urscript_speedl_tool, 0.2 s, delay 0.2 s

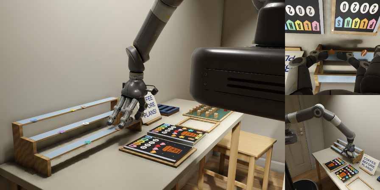R -30 332 1063, -4 100 1, -56 -1 -83, 24, tips 0 -25 158, 30 125 156, 0 22 160, -30 122 159. Base. Camera 399, 0 21 98, 100 -2 0

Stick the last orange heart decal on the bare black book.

speedl(in_tool([0.000, -0.004, 0.004, 0.00, 0.00, 0.00]), a=5)
rq_move(215)
set_thumb([0.000, 0.000, 0.000])
set_index([0.000, 0.000, 0.000])
set_middle([0.000, 0.000, 0.000])
set_ring([0.000, 0.000, 0.000])
set_base([0.000, 0.000, 0.00])
